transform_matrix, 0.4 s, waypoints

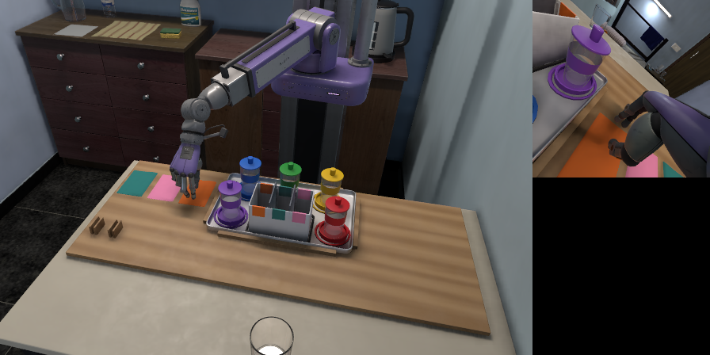R 631 -209 889, 0 0 -100, 100 8 0, 30, tips 15 25 122, 24 71 124, 6 70 123, -9 32 78, -18 32 70. Base. Camera 1499 256 1662, -77 -22 -60, -29 96 2
matrix: -0.083 0.997 0.003 0.631 0.997 0.083 0.002 -0.209 0.001 0.003 -1.000 0.889; gripper: 0.030; thumb: 0.015 0.025 0.122; index: 0.024 0.071 0.124; middle: 0.006 0.070 0.123; ring: -0.009 0.032 0.078; little: -0.018 0.032 0.070
base: 0.000 0.000 0.000

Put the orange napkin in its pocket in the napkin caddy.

matrix: -0.090 0.996 0.001 0.631 0.996 0.090 0.000 -0.208 -0.001 0.001 -1.000 0.866; index: 0.024 0.071 0.123; ring: -0.009 0.031 0.077; little: -0.017 0.033 0.070
